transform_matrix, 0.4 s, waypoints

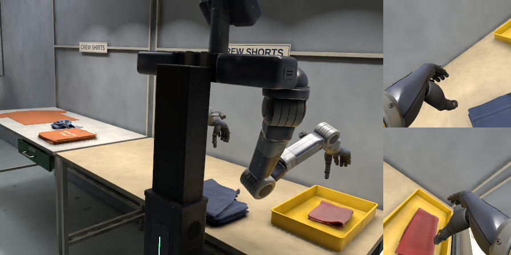R 547 -216 218, 27 0 -96, 96 -1 27, 96, tips 15 -12 123, 21 106 124, 4 106 126, -13 107 121, -27 101 104. L 431 268 242, 17 -1 -98, -98 0 -17, 68, tips 15 -5 125, 21 -88 125, 4 -88 125, -13 -88 121, -28 -88 109. Base. Camera -761 -642 612, 72 67 -20, 69 -72 6
right matrix: 0.007 0.964 0.267 0.547 1.000 -0.007 -0.001 -0.216 0.001 0.267 -0.964 0.218; gripper: 0.096; thumb: 0.015 -0.012 0.123; index: 0.021 0.106 0.124; middle: 0.004 0.106 0.126; ring: -0.013 0.107 0.121; little: -0.027 0.101 0.104
left matrix: -0.003 -0.985 0.173 0.431 -1.000 0.002 -0.005 0.268 0.005 -0.173 -0.985 0.242; gripper: 0.068; thumb: 0.015 -0.005 0.125; index: 0.021 -0.088 0.125; middle: 0.004 -0.088 0.125; ring: -0.013 -0.088 0.121; little: -0.028 -0.088 0.109
base: 0.000 0.000 0.000

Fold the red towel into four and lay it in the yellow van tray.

right matrix: 0.001 0.976 0.216 0.493 1.000 -0.002 0.004 -0.214 0.004 0.216 -0.976 0.242; little: -0.028 0.104 0.102
left matrix: -0.003 -0.985 0.173 0.431 -1.000 0.003 -0.004 0.267 0.003 -0.173 -0.985 0.242; little: -0.027 -0.088 0.109
